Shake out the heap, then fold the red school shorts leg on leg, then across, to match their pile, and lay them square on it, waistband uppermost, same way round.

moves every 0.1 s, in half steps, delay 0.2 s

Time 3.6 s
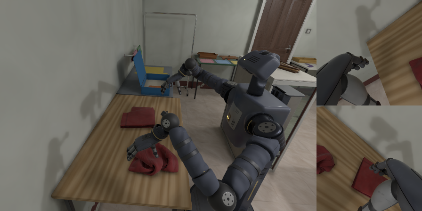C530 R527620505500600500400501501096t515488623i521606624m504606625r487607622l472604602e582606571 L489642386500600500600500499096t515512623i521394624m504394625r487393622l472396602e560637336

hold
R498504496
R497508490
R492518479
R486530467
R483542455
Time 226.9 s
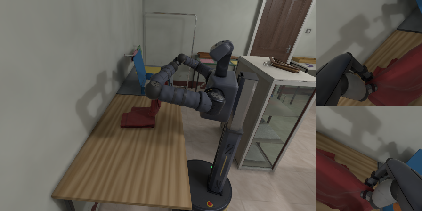C530 R515626587484599496405485526004t517531624i521550625m507550625r487547622l472549609e598612639 L499626543490599513590515460002t516466625i521448626m506449626r487452622l473451609e498592451

R479500494 L482500495
R468500493501496502500 L475500493501496502500
R460500494501494504500 L468500491501494504500
R456500493501494504500 L463500491499494504500
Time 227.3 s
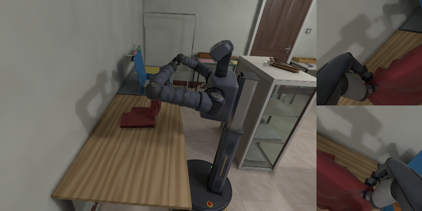C530 R511626586482598496404484525004t517531624i521550625m507550625r487547622l472549609e594613638 L496626542489598513591516461002t516466625i521448626m506449626r487452622l473451609e497593450

R453500492499496504500 L463498489499494504500
R453500492500496506500 L463498489501494504500
R453500492502494506500 L463500489502494506500
R453498490501494504500 L462500491502494506500
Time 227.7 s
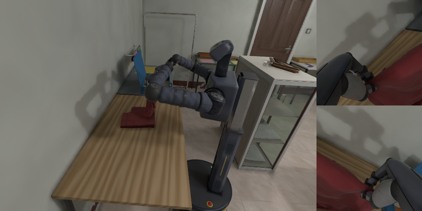C530 R500626585479598495404480520004t517531624i521550626m507550625r487547622l472549609e587615636 L487626540485598513592519466002t516466625i521448626m506449626r487452622l473451609e497594447

R453500492501494504500 L462500491501494504500
R453500492500494506500 L463502491499494504500
R453500492500494506500 L463500491499494504500e501498489
R453498492502494506500 L463500491501496504500e501498491
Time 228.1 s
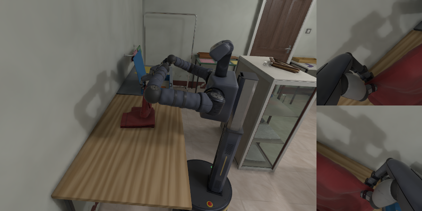C530 R490627583477597495404478516004t517532624i521550626m507550625r487547622l472549609e580616633 L479627538481597513593522470002t516466625i521448626m506449626r487452622l473451609e497595445

R455498491501494504500 L463498489502494506500e501500489
R455500491501494504500 L463500489502494506500
R453500492500496506500 L463500491501494504500
R453500492500496506500 L462500491501494504500
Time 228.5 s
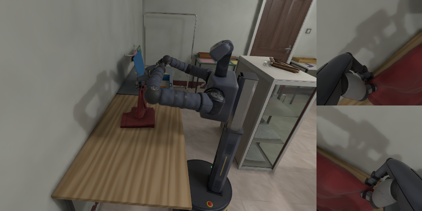C530 R480627581474597495404475512004t518532624i521550626m507550625r487547622l472549609e573617629 L471627536477597513593525474002t516466625i521448626m506449626r487452622l473451609e497595443

R453500492501494504500 L463500491499494504500
R453500492501494504500e477496486 L463500491499494504500
R453500492500494506500 L463500491502494506500
R454500494500494506500 L463500491502494506500
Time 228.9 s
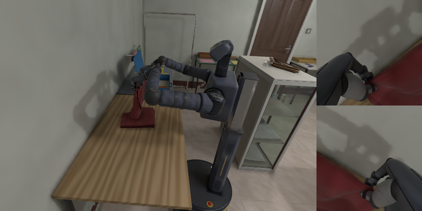C530 R469627580472596494404472508004t518532624i521550626m507550625r487547622l472549609e567617626 L462627534474596511593528478002t516466625i521448626m506449626r487452622l473451609e497596442

R455500491502494506500 L463500491501494504500
R455500491502494506500 L463500491501496504500e501496496
R453498492501496504500i497475487 L463500489499496504500
R453498492499496504500 L463498491500494506500
